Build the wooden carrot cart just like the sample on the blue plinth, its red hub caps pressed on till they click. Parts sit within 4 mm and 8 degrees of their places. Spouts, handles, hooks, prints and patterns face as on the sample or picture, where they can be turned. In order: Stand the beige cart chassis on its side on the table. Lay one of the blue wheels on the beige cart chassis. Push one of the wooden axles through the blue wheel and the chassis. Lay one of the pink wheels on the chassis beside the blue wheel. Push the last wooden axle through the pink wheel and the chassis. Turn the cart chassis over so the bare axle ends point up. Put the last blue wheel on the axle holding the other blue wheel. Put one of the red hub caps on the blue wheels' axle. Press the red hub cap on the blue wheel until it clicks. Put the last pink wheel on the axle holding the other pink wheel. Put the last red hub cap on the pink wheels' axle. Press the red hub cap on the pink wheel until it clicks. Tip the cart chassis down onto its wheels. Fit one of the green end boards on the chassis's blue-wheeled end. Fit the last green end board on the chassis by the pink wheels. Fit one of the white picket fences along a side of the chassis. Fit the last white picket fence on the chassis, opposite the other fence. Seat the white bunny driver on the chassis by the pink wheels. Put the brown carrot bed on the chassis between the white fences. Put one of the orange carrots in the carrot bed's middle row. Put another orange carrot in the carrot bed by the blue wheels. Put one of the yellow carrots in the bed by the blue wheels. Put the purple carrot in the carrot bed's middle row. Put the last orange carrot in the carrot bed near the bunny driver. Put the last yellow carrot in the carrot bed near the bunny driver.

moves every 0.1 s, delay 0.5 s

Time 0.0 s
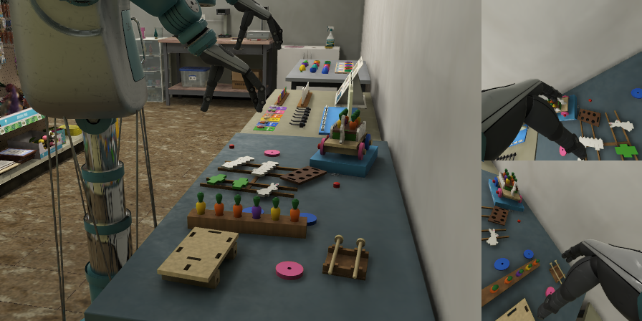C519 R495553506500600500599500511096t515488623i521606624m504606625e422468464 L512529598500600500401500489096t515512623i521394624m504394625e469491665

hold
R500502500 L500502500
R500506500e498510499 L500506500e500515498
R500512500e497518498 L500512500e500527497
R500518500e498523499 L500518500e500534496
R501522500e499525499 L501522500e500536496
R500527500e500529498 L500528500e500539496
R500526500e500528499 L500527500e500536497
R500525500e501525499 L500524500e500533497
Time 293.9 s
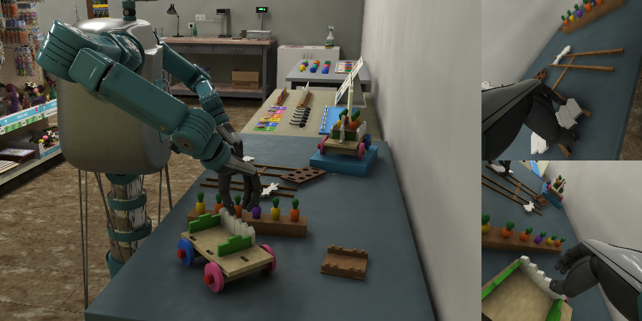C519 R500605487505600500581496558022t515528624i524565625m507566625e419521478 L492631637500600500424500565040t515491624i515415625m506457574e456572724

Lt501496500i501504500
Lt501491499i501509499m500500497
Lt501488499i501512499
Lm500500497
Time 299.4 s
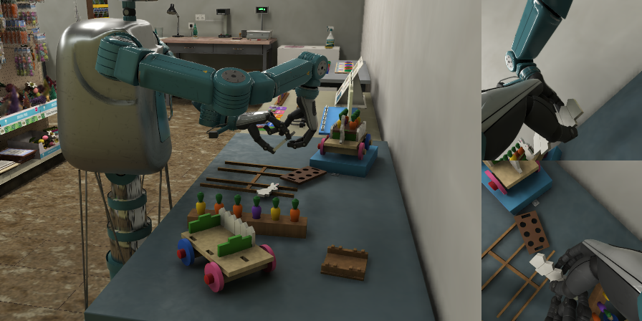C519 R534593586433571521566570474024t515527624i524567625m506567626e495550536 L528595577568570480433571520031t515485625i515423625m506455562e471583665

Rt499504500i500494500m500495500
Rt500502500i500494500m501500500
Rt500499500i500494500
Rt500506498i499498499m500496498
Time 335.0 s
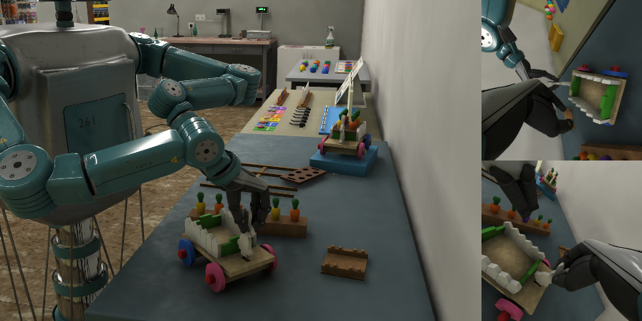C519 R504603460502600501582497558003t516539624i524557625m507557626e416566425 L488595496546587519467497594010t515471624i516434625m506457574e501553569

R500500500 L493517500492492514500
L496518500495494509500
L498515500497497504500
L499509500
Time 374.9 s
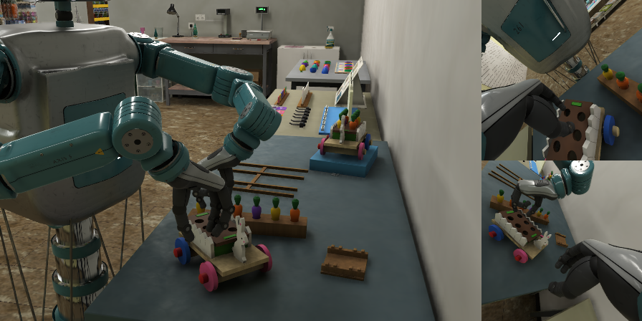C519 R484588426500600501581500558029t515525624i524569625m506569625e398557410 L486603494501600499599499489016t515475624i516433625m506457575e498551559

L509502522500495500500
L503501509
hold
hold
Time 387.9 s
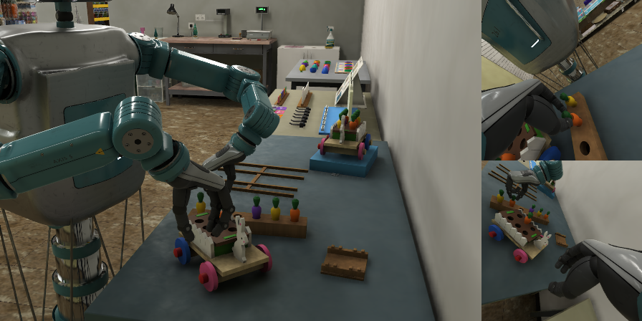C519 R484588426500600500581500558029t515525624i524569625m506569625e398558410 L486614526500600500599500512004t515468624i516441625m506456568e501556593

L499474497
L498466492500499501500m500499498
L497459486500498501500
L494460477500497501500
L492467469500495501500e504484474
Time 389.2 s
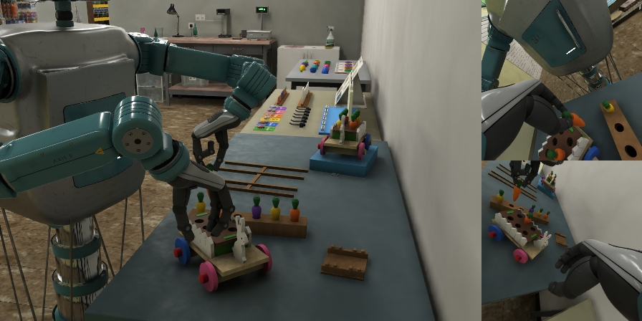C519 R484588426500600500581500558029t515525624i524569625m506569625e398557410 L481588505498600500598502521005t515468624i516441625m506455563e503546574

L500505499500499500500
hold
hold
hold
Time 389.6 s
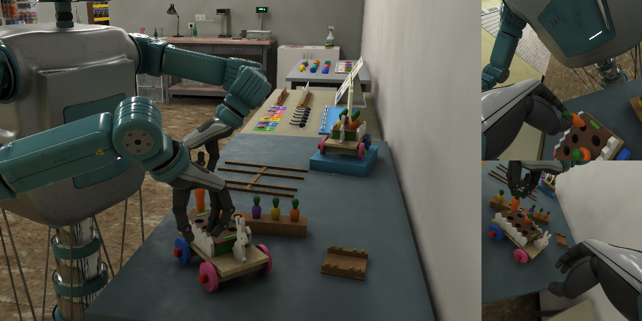C519 R484588426500600500581500558029t515525624i524569625m506569625e398558410 L477590490497600499596503528005t515468624i516441625m506455563e501546564

hold
hold
hold
hold
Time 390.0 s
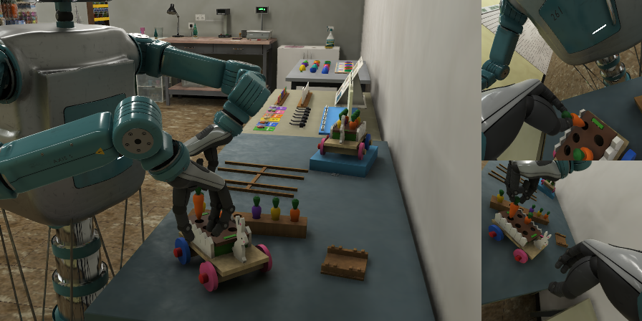C519 R484588426500600500581500558029t515525624i524569625m506569625e398558410 L477592488497600499596503529005t515468624i516441625m506455563e500547562

L500502500499500500500
L501504500
L501505500499500501500
L500507500
L500510500t502490497
L500513500
L500514500
L500514500
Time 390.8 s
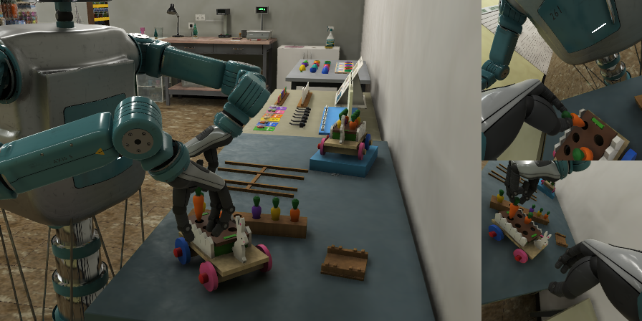C519 R484588426500600500581500558029t515525624i524569625m506569625e398558410 L477593488497600498596503529005t515468624i516441625m506455563e500548563

L500510500
L500506500
hold
L500501500
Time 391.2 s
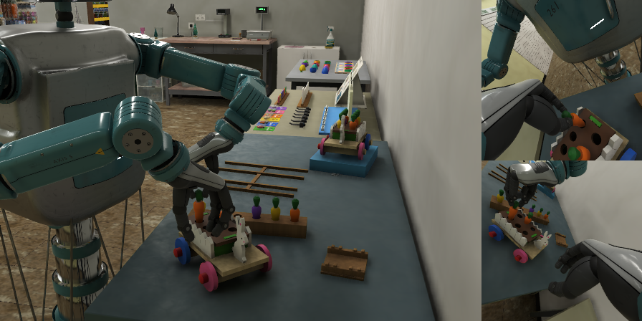C519 R484588426500600500581500558029t515525624i524569625m506569625e398558410 L477598488496600498596504529004t516467624i516441625m506455563e500551563

hold
hold
hold
hold
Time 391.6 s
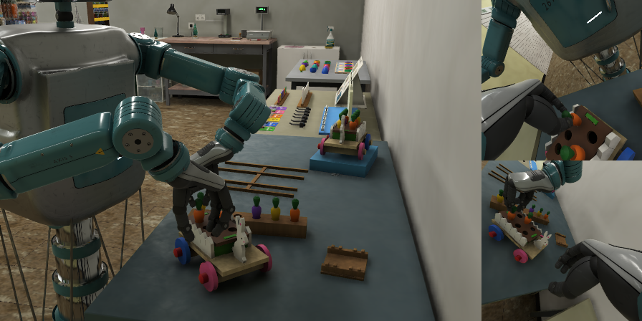C519 R484588426500600500581500558029t515525624i524569625m506569625e398558410 L477602488496600498596504529004t516467624i516441625m506455563e499553563

hold
Lt501495499i501505499
Lt500499500i500501500
Lt500501500i500499500
Lt500502500i500499500
Lt500502500i500498500
Lt500503500i499497500
Lt500505500i499494500m500501504
Lt500503500
Lm500501508
Lm500500505
Lm500499504
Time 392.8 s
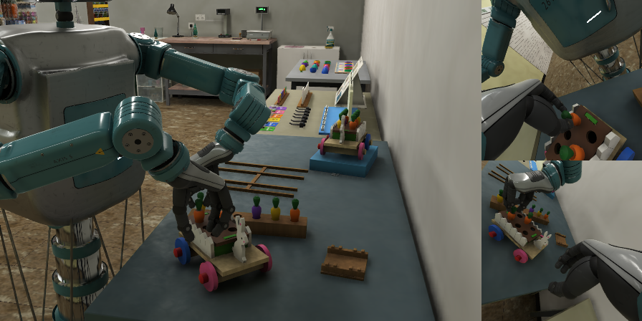C519 R484588426500600500581500558029t515525624i524569625m506569625e398558410 L477602488496600498596504529008t515470624i516438626m506455563e499553563

Lm500500502
Lm500500502
Lm500500502
L500496500m500500502
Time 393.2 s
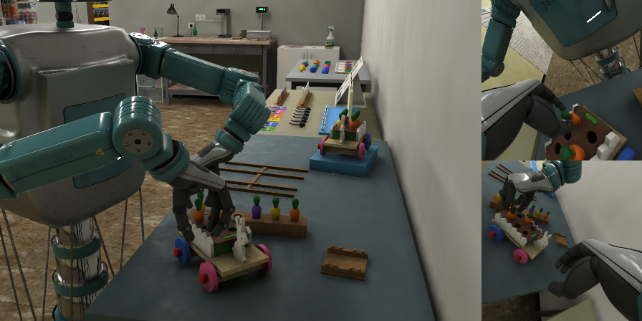C519 R484588426500600500581500558029t515525624i524569625m506569625e398558410 L477602488496600498596504529014t515473624i515432626m507457570e499553563

L500490500
L500483503500499499500
L499478509500498499500e506486511
L498485522501495500500
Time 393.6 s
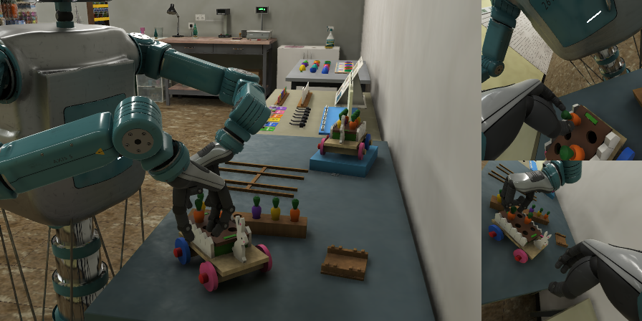C519 R484588426500600500581500558029t515525624i524569625m506569625e398558410 L477602488496600498596504529014t515474624i515432626m507456572e499553563

L498501538501491500500
L497514550501488500500
L497518553501487499500
L496518553501487499500e496502563
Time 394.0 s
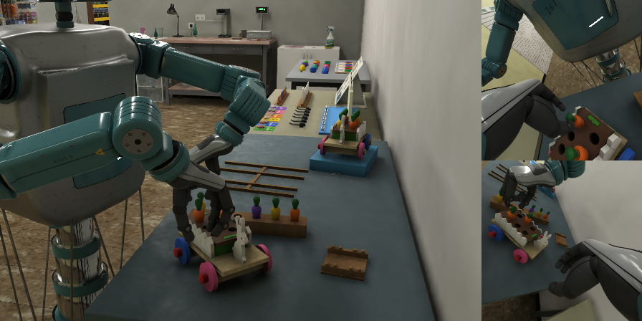C519 R484588426500600500581500558029t515525624i524569625m506569625e398558410 L477597489497600498595503530014t515474624i515432626m507457574e500551564

L496518552501487499500
L497515544501489500500
L498510530501493500500
L499505515501496500500
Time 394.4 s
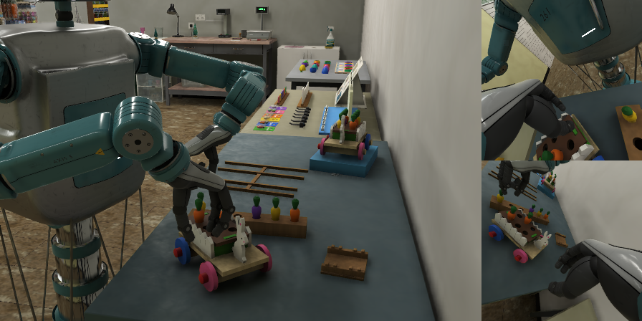C519 R484588426500600500581500558029t515525624i524569625m506569625e398558410 L476598506498600498590502543014t515474624i515432626m507457574e503550581

L500502505
L500501501
hold
hold
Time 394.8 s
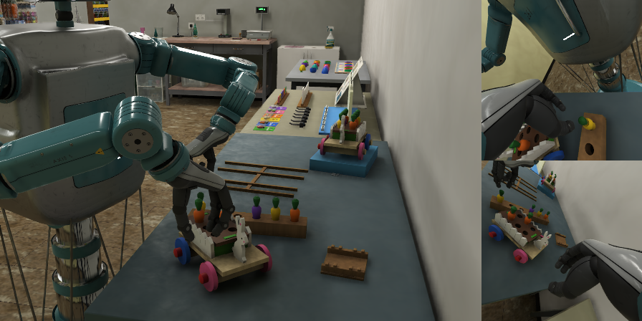C519 R484588427500600500581500558029t515525624i524569625m506569625e398558410 L474605527500600499581501559014t515474624i515432626m507457574e498551609

hold
hold
hold
L500507500
L500514500
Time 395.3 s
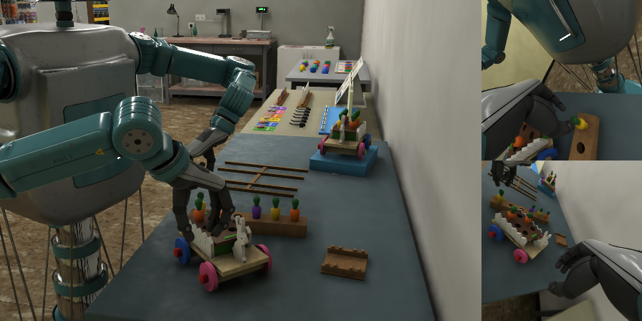C519 R484588426500600500581500558029t515525624i524569625m506569625e398557410 L474605528500600500580500560014t515474624i515432626m507457574e497551610

L500518500
L500518500
L500513500
L500508500
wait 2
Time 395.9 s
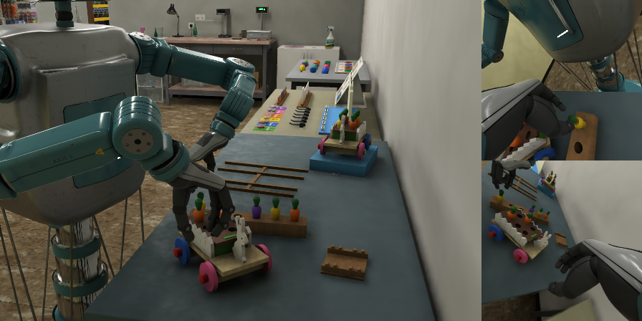C519 R484588426500600500581500558029t515525624i524569625m506569625e398557410 L474609528500600500580500560014t515474624i515432626m507457574e497552610

hold
Lt500496500i501507499
hold
Lt500496500i501506500
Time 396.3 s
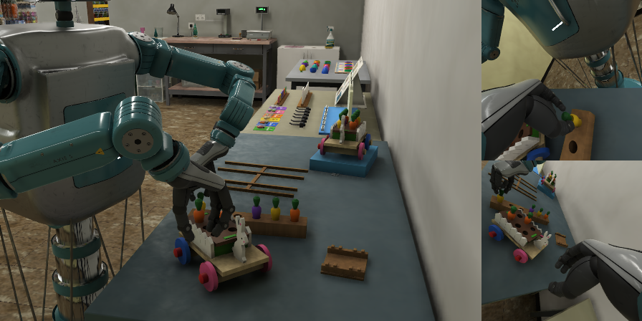C519 R484588426500600500581500558029t515525624i524569625m506569625e398557410 L474614528500600500580500560014t515474624i515432626m507457574e496555610

Lt500496500i500504500
Li500504500
Lt499500500i500502500
Lt500496499i501505499
Lt501492497i502508497m500500497
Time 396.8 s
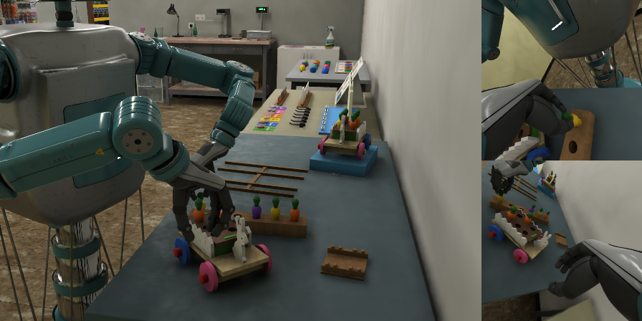C519 R484588426500600500581500558029t515525624i524569625m506569625e398557410 L474614528500600500580500560007t515470624i516438625m507457574e496555610

Lt501490497i501510496
Li501509497m500500497
Lt501489497i501510497m500500497
Lm500500497
Lm500500497
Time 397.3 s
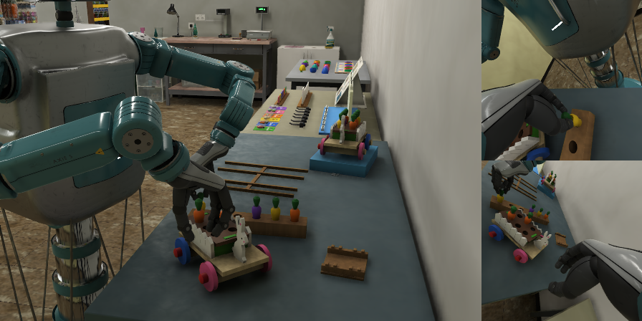C519 R484588426500600500581500558029t515525624i524569625m506569625e398557410 L474614528500600500580500560005t515469624i516441626m507456574e496555610

hold
Lm500500497
L500499500
L500493500m500500497
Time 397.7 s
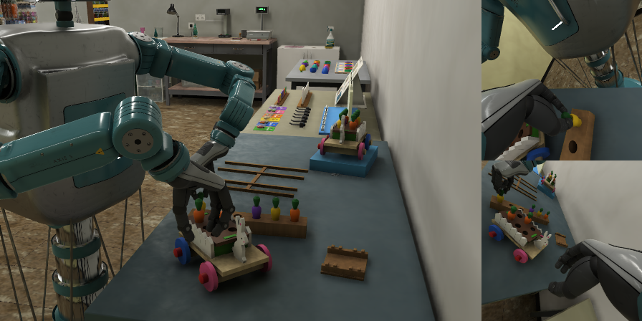C519 R484588426500600500581500558029t515525624i524569625m506569625e398557410 L474614528500600500580500560004t515468624i516441625m507456569e496555610

L500485499
L501473497500499500500
L502463495500497500500m500499498e505483499
L503455491500494500500e507478497
L504451486500491500500
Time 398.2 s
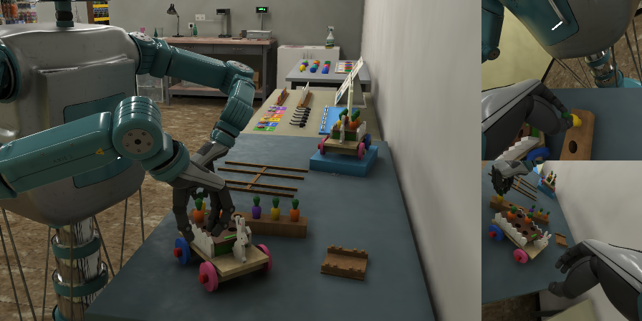C519 R484588426500600500581500558029t515525624i524569625m506569625e398558410 L474614528500600500580500560004t515468624i516441625m507456565e497554610

L507454477499487501500
L510461468499482501500
L512476460499477500500
L514491456499473500500
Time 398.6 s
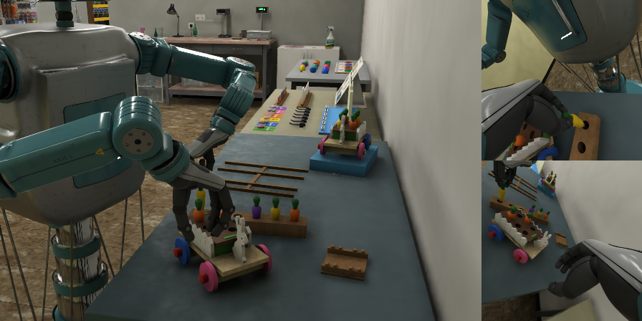C519 R484588426500600500581500558029t515525624i524569625m506569625e398558410 L475601526500600500578500562005t515468624i516441625m507455563e498548610

L515505454499472500500
L514514456498474500500
L510521467498481500500e502505480
L506524481499488500500
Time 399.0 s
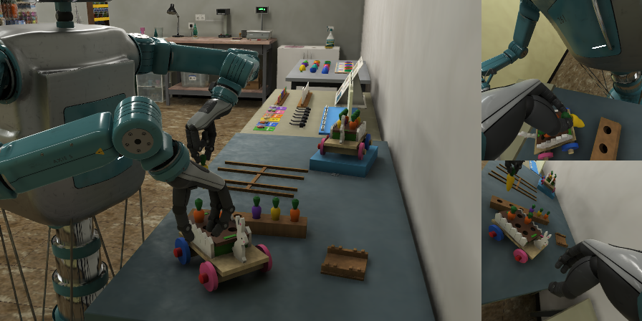C519 R484588426500600500581500558029t515525624i524569625m506569625e398558410 L478583516500600499563501578005t515468624i516441625m507455562e502541602

L503518492
L501511498499498500500
hold
hold
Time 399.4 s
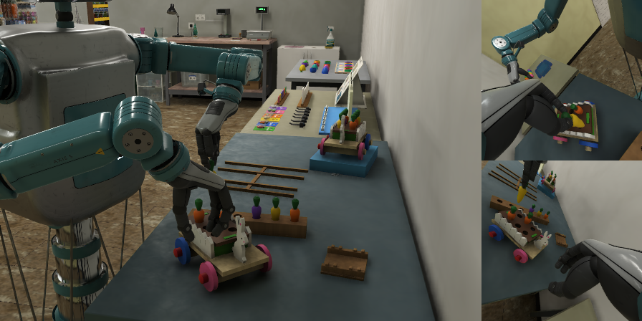C519 R484588426500600500581500558029t515525624i524569625m506569625e398558410 L484586497500600498530502595005t515468624i516441625m507455562e504542591

L500500500
hold
hold
hold
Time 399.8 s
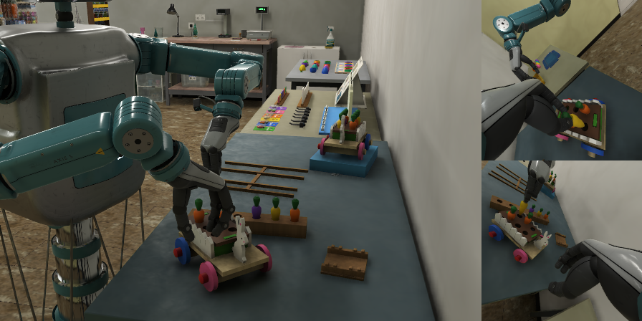C519 R484588426500600500581500558029t515525624i524569625m506569625e398558410 L485592494500600497523503597005t515468624i516441625m507455562e504544589

hold
L500502500
L501504500500500499500
L501505499
L500507499
L500511500
L500514501
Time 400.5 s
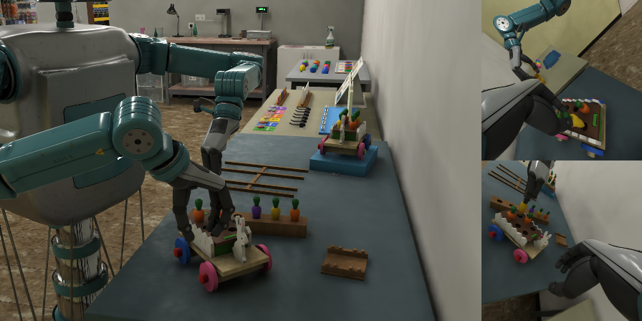C519 R484588426500600500581500558029t515525624i524569625m506569625e398558410 L485592494500600497522503597005t515468624i516441625m507455562e504545590

L500515501
L500514500
L500510500
L501506500
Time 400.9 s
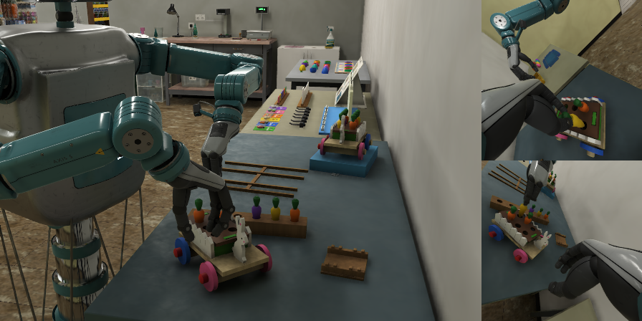C519 R484588426500600500581500558029t515525624i524569625m506569625e398558410 L486595494501600497522503597005t515468624i516441625m507455562e503546589

hold
L500501500
hold
hold
